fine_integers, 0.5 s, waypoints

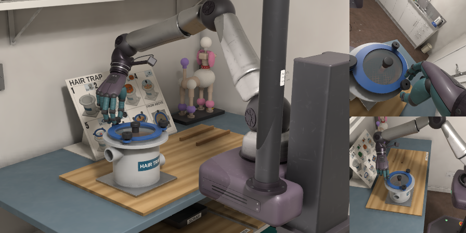R 578 94 197, 0 0 -100, -44 90 0, 40, tips 14 19 124, 24 74 125, 6 74 125, -10 40 66, -21 39 60. Base. Camera -712 1014 685, 71 -64 -29, -67 -74 0
57849,9443,19736,-7026,30581,-6,4014,1442,1918,12393,2351,7437,12515,599,7428,12472,-958,3998,6592,-2100,3937,5957,0,0,0

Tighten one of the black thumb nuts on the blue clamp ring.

57811,9468,19599,-6999,30591,-18,3431,1542,2118,12393,2351,7337,12515,599,7428,12571,-962,3990,6586,-2076,3941,5967,3,3,0
